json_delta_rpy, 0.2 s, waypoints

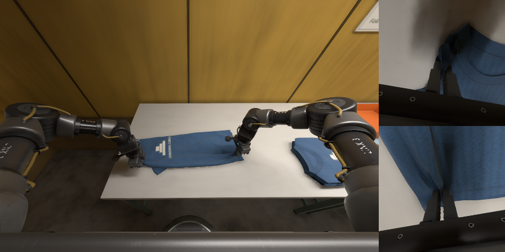R 521 -293 816, -5 0 -100, 99 12 -5, 7. L 451 279 816, 0 0 -100, 99 12 0, 7. Base. Head 0 48. Camera 126 0 1507, 67 0 -74, 0 -100 0

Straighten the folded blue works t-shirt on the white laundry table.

{"right": {"position": {"x": 2.5, "y": 0.6, "z": -3.1}, "rotation": {"roll": 0.1, "pitch": -0.1, "yaw": 0.0}, "grip": 0.07}, "left": {"position": {"x": 2.4, "y": 0.8, "z": -3.1}, "rotation": {"roll": 0.1, "pitch": 0.1, "yaw": 0.0}}}
